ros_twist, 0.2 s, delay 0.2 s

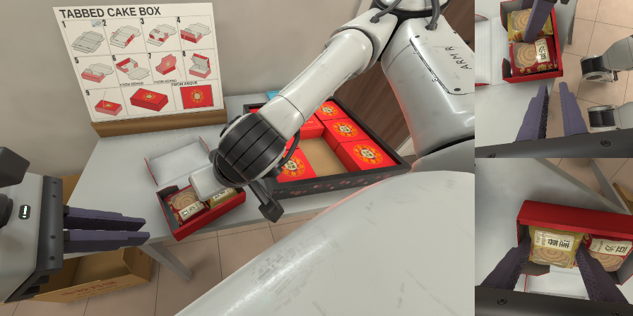R 368 -122 32, 45 3 -89, -3 100 2, 71. L 324 49 88, 2 -50 -87, -100 -3 0, 18. Base. Head -32 48. Camera 137 -41 406, 57 -35 -74, -53 -85 0

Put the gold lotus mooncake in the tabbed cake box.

right_twist: {linear: {x: 0.004, y: 0.002, z: -0.014}, angular: {x: -0.05, y: 0.01, z: -0.02}}
right_gripper: {position: 0.073}
left_twist: {linear: {x: 0.000, y: 0.000, z: 0.000}, angular: {x: 0.00, y: 0.00, z: 0.00}}
left_gripper: {position: 0.018}
cmd_vel: {linear: {x: 0.000, y: 0.000}, angular: {z: 0.00}}
head: {pan: 0.00, tilt: 0.00}
